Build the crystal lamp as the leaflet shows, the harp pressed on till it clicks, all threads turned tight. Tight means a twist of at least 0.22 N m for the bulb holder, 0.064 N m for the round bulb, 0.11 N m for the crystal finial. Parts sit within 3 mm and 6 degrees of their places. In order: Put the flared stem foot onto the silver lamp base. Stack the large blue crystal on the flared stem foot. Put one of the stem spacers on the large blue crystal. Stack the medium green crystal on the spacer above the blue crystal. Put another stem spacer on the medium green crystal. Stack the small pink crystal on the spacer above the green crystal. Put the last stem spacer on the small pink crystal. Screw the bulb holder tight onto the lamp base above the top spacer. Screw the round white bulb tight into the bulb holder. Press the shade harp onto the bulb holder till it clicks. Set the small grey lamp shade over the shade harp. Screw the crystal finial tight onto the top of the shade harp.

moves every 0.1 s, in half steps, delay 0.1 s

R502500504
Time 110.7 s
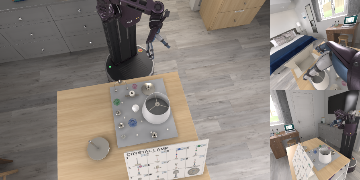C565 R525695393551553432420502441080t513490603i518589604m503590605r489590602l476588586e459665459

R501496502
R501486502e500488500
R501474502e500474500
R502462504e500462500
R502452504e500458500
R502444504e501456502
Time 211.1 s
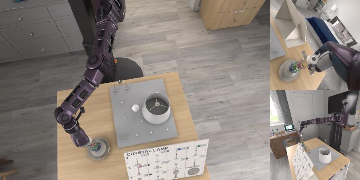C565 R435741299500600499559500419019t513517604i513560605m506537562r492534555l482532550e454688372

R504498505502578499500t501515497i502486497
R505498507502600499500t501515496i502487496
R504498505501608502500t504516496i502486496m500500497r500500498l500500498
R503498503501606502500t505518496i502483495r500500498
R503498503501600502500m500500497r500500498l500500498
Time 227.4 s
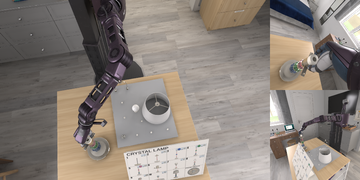C565 R436741299500600500457500410023t512514604i512564605m506537562r492534555l482533549e478677375

R501500502498394501500t500504500i500496500l500499501
R501498502498390501500t500505500i500494500
R501496502498392501500t500505500
R502500506500422500500t500502500i500498500
R506504509t500507499i501493498m500500499r500500499l501501499
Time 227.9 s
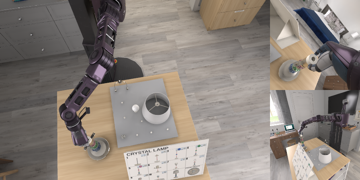C565 R435741298500600499546499411018t513517605i512560606m506537562r492533555l482532550e457681373

R505500507500522500500t501513497i502486496m500500497r500500498l501501498
R504496505500572500500e560440504
R505498507501598502500t501506499i501494499m500500497r500500497l500500498
R502496506503608501500t502507498i501493498m500500497l500500498
R502496506501606502500t503509498i501490498r500500498
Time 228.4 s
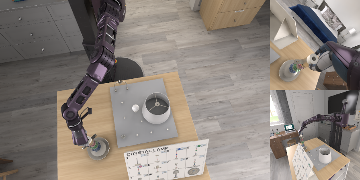C565 R435742299500600500521500402016t511519604i513559605m506537559r492534553l482533548e463675374

R503498503499598503500t504510498i502487497m500500497r500500498l500500498
R503496503498592501500t504513497i502486496r500500498
R503496501500588500500t504514497i502485496m500500498r500500498l500501498
R503498501500590500500t504515496m500500498l500500499
R503496501499568503500t502507499i501493499m500500499
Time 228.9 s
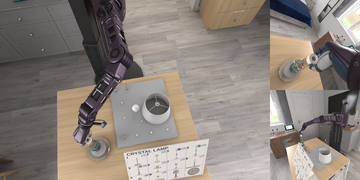C565 R435742299501600500439501421016t511519604i513558605m506537555r492533550l482534545e481681375

R503496501499536503500t501500500i500501500m500500501r500500501l500499501
Rt500498500i500503500l500500501
Rt501497500i500504500
R501498502
hold
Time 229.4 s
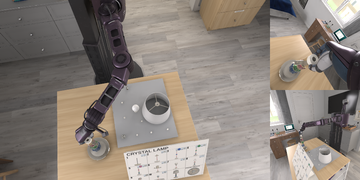C565 R435741299500600500417500444020t511517604i513561605m506537555r492533550l482533545e482689375

Rm500500502r500500501l500500501
R500498504500478500500t501499500i500501500m500500504r500500502
R502498504500442500500m500500505l500500501e493450499
R502498504500418500500m499500504r500500502l500500501
R500498504500412500500m499500503l500500501
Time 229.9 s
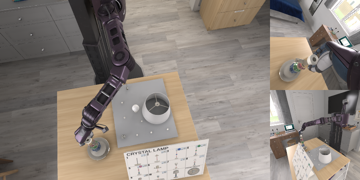C565 R436742299501600500435500424022t512515604i513563605m506537560r492533552l482533546e482685375

R497498503501412502500r499500503l501499503
R499500503500406500500m500500501
R501500502500394500500t501501500
R501500502498390501500t501505500i500496500l500500501
R500498500498392501500t500505500
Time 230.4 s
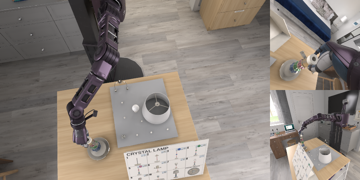C565 R435741299500600501505501400022t512515604i513564605m505537562r491533555l482533549e466673374

R504500505500414500500i500496500
R506502509502456499500t500499500i500496500
R502498506500510500500t500504499i500495499
R502496504498562501500t501510498i501489498m500500498r500501498l500501498
R505498507500594500500t501507499i501493499m500500497r500500497l501500498e571430510
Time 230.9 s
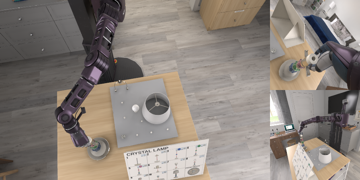C565 R435741298500600500549500413017t512518604i513560605m505537562r491533555l482533550e454683373

R507498508502606499500t502508499i501493499l501500498e574448513
R504498505500606500500t504509498i501491498m500500497r500500498l501500498e575480510
R505498502501598502500t505511498i501489497r500500498
R505498502501592502500t505512497i501487496m500500497r500500498l500500498
R505498502501590502500t505514497i501486496r500500498l500500498
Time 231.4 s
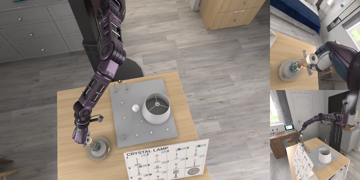C565 R435742299501600501462501407015t510520604i513558605m505537558r491533552l482533546e473673375

R506498500498590501500t506516496i502486496m500500497r500500498
R504498500499574503500t503509498i501492498m500500499r500500499
R504498500499542503500t501501500i501500500m500500501r500500501l500500501
Rt500498500i500502500m500500502
Rt501496500i500504500
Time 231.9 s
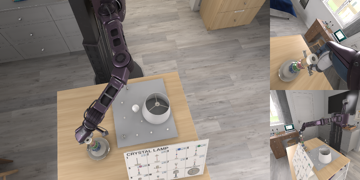C565 R435742300500600500418500443016t509519604i513559605m505537556r492533550l482533545e482688375

hold
R501498502
hold
R499498503500484500500t501500500i500501500m500500502r500500502l500500501
R501498502500452500500
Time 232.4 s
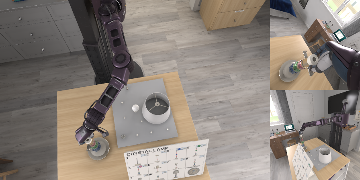C565 R435742299500600500418500442021t510515604i513562605m505537557r492533551l482533546e482689375

R502498504500424500500e476428499
R500498504500412500500l501500501
R498498505500410500500t501500500m500500502r500500501l501500501
R497500503500408500500i500501501m500500503l501499502
R501500502500398500500t501499501r500500501l500500501
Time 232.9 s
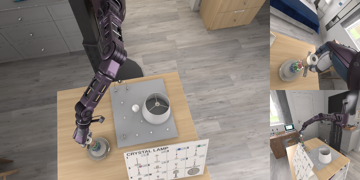C565 R435741299500600500474500404022t511515604i513563605m505537560r492533553l482533548e473673375

R503500501498390501500t501505500i500496500m500500502r500501502l500500502
R501498502498390501500i500494500
R502500504500408500500t501505500i500494500
R505502507500448500500t500502500i500498500
R505500507500498500500t501507499i501493498m500500499r500500499l500500499
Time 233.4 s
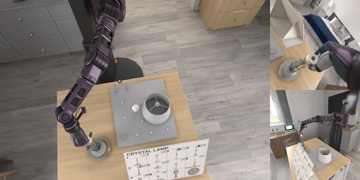C565 R435741299500600500556500417017t512518604i512560606m505537562r492534555l482533550e453681373

R504496505500554500500t501514497i502486496m500500497r500500497l500500498
R504496505500594500500t502517496i502483495l501500498
R507498506501610502500m500500497l501500498
R507498506501608502500t505518495i502483495m500500497r500500498l501501498
R506496504500598500500r500500498
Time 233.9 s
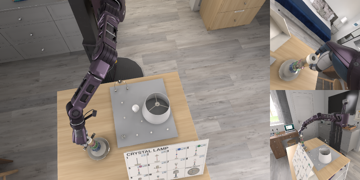C565 R435742299500600500497500400015t510520604i512558605m505537559r492534553l483533547e464672374

R505496502500592500500m500500497r500500498l500500498
R504496500500590500500
R506498500499590503500m500500498r500500498l500500498
R504498500499578503500t504511498i502490498l500500499
R504498500499546503500t501502500i500499500m500500501r500500501l500500501
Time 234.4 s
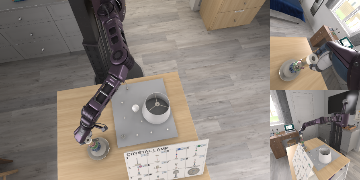C565 R435742300500600500426500433015t510519604i512557605m505537555r492534550l482534545e481683375

Rt501498500i500502500
R504498498500504500500t501497500i500504500
Rt502496500i500504500
hold
Rm500500501
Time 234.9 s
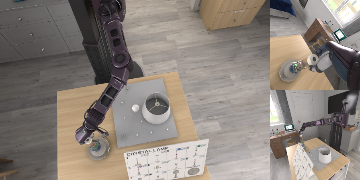C565 R436742299500600500417500444021t510515604i512562605m505537556r492534551l482533546e482688375

R500496504500486500500t501500500i500501500m500500503r500500502l500500501
R502496504500452500500t502500500m500500505l500500503
R502498504500424500500i501501500
R500498504498414501500m500500503r500500502l501499502e451422496
R497500503498412501500i500501500l500500501
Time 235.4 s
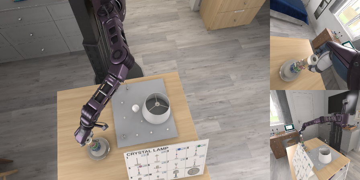C565 R436741299501600500444501417023t512514604i513563605m505537561r492534553l482533549e481681375

R497502503501408502500m500500501r500500502l500500501
R499500503501398502500l500500501
R503498501500390500500t500505500i500495500
R503498501497390499500
R502500504498404501500
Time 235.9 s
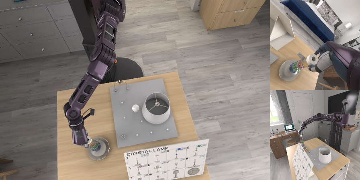C565 R435741299500600500528500404020t512516604i512562605m505536562r492534555l482533550e462673374

R505502507500444500500t500501500i500499500
R505500507502494499500t501506499i501494499r500500499l500500499
R504496505500552500500t502513497i502487497m500500497r500500498l500500498
R504496505500590500500t502517495i502483495l501500498
R507498508501606502500t502517496r500500497l501500498
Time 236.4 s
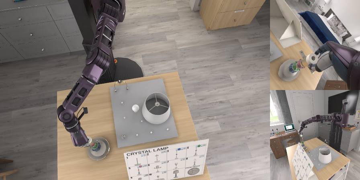C565 R435742299500600500537500407016t511519604i513558605m505537560r492534554l482533549e455679373

R504498505501608502500t504518496i502483495m500500497l501501498
R504496505501600502500r500500498
R503496503500592500500m500500497r500500498l500500498
R504498500500590500500m500500497r500500498l500500498
R504498500501588502500
